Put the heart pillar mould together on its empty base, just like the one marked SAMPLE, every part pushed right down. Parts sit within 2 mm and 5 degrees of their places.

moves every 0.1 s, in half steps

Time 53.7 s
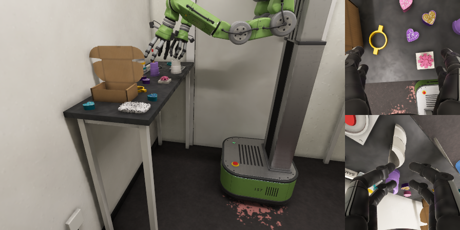C526 R504551572465591480550500413022t518481647i518519647m482519647r482481646e599521588 L480539511458591505536511592126t518574647i518426647m482426647r482574647e576514498

R498532494
R499518498
R500506500501500502500
hold
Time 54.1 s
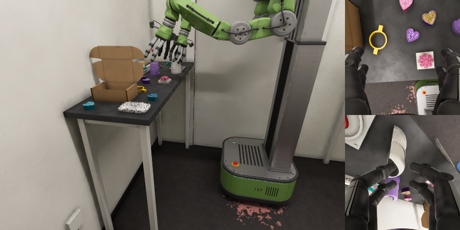C526 R504556571465591480549500413022t518481647i518519647m482519647r482481646e599523588 L480539511458591505536511592126t518574647i518426647m482426647r482574647e576514498

hold
R501500502t500502500i500498500m500498500r500501500
R501500504t500505500i500495500m500495500r500505500
Rt500505500i500495500m500495500
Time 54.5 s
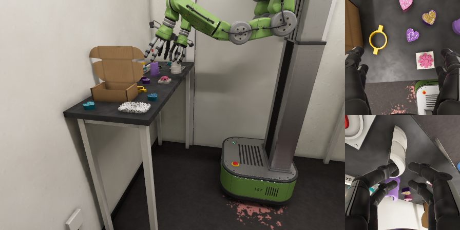C526 R503556571465591480549500413018t518483647i518517647m482518647r482482647e599523588 L480539511458591505536511592126t518574647i518426647m482426647r482574647e576514498

Rt500505500i500495500m500495500r500505500
Rt500505500i500495500m500495500r500505500
Rt500505500i500495500m500495500r500505500
Rt500505500i500494500m500495500r500505500
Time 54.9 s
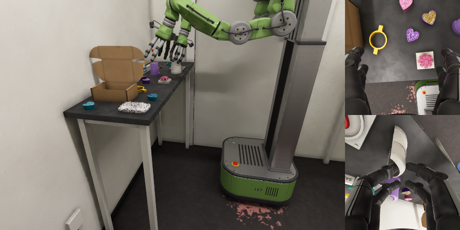C526 R503556572465591480549500413007t518489647i518512647m482511647r482489647e599523588 L480539511458591505536511592126t518574647i518426647m482426647r482574647e576514498

Rt500500499i500499500m500495500r500505500
Rt500499499i500500499m500494500r500505500
Rt500503499i500496498m500499499r500501499
Rt500509497i500488495m500492496r500507496
Rt500514495i500480492m500485492r500515492
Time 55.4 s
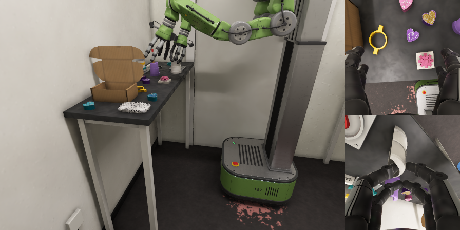C526 R503556572465591480549500413007t518489647i518512647m482507647r482493646e599523588 L480539511458591505536511592126t518574647i518426647m482426647r482574647e576514498

Rt500517492i500476488m500480489r500519489
Rr500519490
Rm500482490
Rr500518491
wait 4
R504486499
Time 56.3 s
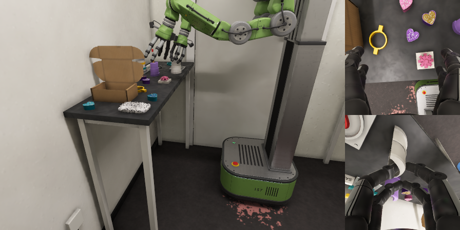C526 R503556572465591480549500413004t518491647i518510647m482505645r482494645e599523588 L480539511458591505536511592126t518574647i518426647m482426647r482574647e576514498

R503470501500502500500
R503444503500510500500
R502428510500518500500
R503432533500526500500
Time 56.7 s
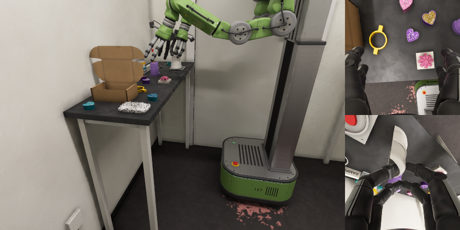C526 R504546573463591483543500410004t518491647i518510647m482505645r482494645e598519588 L480539511458591505536511592126t518574647i518426647m482426647r482574647e576514498

R502450559500532500500
R503474589500538500500
R504494606500540500500
R505520587500534500500
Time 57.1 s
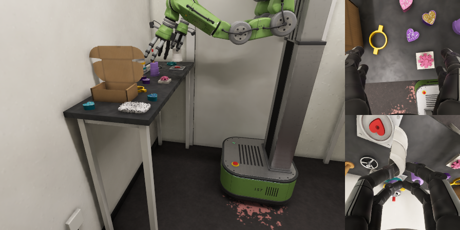C526 R504540590460591492518500402004t518491647i518510647m482505645r482494645e598518592 L480539511458591506536511592126t518574647i518426647m482426647r482574647e576514498

R502536553502524499500
R503540523502514499500
R503534507503508501500
R503520501
